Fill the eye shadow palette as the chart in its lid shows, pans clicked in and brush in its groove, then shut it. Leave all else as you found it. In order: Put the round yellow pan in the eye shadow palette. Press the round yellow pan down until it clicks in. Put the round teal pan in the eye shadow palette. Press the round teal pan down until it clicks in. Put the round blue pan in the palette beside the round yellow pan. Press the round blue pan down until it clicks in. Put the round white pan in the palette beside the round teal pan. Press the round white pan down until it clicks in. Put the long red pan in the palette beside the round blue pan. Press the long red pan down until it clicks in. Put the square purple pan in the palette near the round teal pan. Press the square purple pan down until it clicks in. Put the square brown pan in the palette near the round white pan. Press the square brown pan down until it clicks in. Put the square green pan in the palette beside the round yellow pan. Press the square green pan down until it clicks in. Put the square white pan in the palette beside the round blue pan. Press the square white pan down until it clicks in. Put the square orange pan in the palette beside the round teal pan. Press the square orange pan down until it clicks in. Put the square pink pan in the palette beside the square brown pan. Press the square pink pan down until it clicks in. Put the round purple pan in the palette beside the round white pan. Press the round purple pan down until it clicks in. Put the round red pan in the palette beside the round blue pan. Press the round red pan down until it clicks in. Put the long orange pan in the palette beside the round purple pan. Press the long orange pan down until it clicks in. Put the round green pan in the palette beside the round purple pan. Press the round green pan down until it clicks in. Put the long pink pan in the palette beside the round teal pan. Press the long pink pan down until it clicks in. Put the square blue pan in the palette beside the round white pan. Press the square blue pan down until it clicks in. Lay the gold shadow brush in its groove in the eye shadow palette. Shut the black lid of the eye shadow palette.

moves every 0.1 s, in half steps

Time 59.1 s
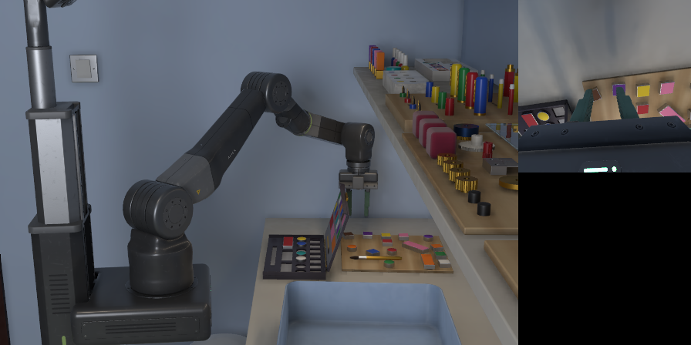C515 R573666756500600497599500485037e505568708

R552512459506502499500
R522522470
R497528486502500500500
R493520495
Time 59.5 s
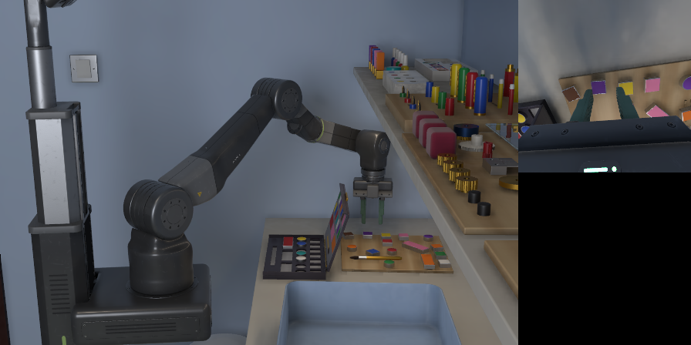C515 R579671751500600500599500484037e510570706

hold
hold
hold
R491512498
R487526499502502498500
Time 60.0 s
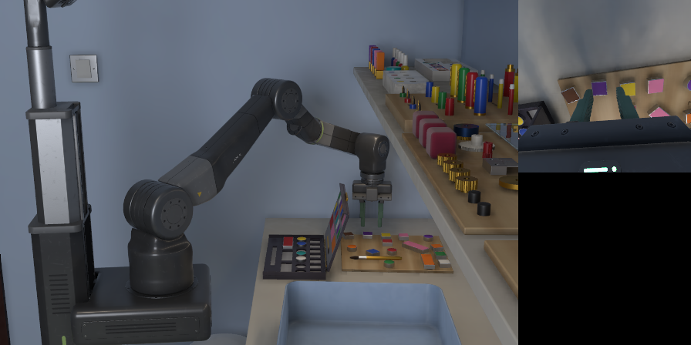C515 R579673750500600500599500484037e510571706

R487528499
R489520498500500500500
R493514497
R498508498
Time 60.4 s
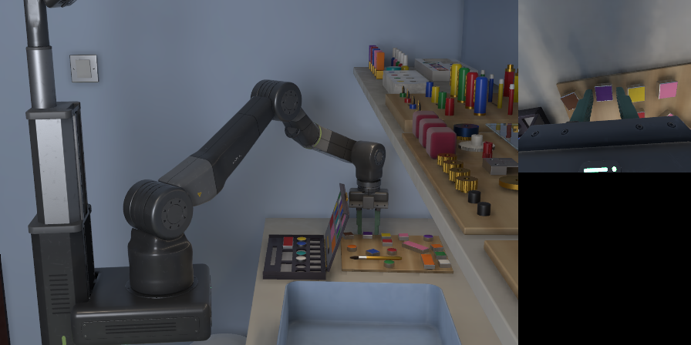C515 R577678750500600500599500483037e510572707

hold
R498498498
R498498498500500500463
hold
hold
